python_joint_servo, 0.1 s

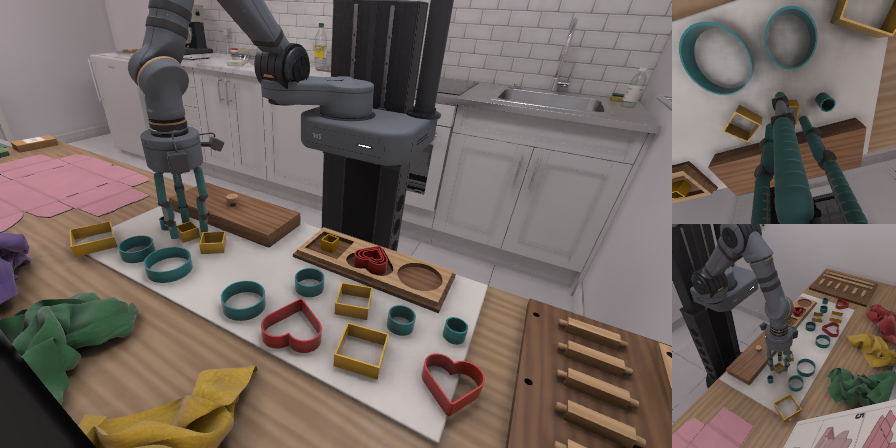R joints 54 -51 36 120 -7 28 -38, 474 -144 37, -1 0 -100, 47 -88 0, 52. Torso joints 744. Camera 901 440 437, -76 -41 -50, -49 87 4
arm.servo_j([0.943, -0.891, 0.632, 2.097, -0.128, 0.483, -0.655])
arm.gripper.move(0.052)
torso.move(0.744)

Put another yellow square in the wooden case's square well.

arm.servo_j([0.944, -0.892, 0.635, 2.098, -0.125, 0.476, -0.653])
